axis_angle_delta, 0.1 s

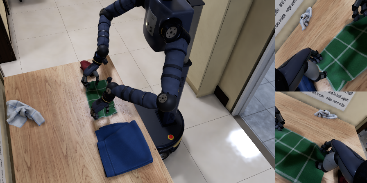R 467 5 820, -7 30 -95, 99 9 -4, 44, tips 17 23 124, 21 82 125, 4 82 125, -12 64 121, -28 74 109. L 461 240 822, -20 4 -98, -96 18 20, 41, tips 15 -19 124, 21 -77 126, 4 -74 125, -13 -75 121, -28 -77 109. Base. Camera 628 1166 2046, -25 -62 -74, -95 31 6

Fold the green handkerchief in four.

right position: -2.8 -0.2 -0.2; rotation: 0.04 1.00 0.04 0.5; gripper: 4.5; thumb: 0.0 0.0 0.0; index: 0.0 0.1 0.0; middle: 0.0 0.0 0.0; ring: 0.0 0.0 0.0; little: 0.0 0.0 0.0
left position: -2.8 -0.1 -0.2; rotation: -0.02 0.71 0.70 0.7; gripper: 4.0; thumb: 0.0 0.0 0.0; index: 0.0 0.2 0.0; middle: 0.0 0.0 0.0; ring: 0.0 0.1 0.1; little: 0.0 0.0 0.0
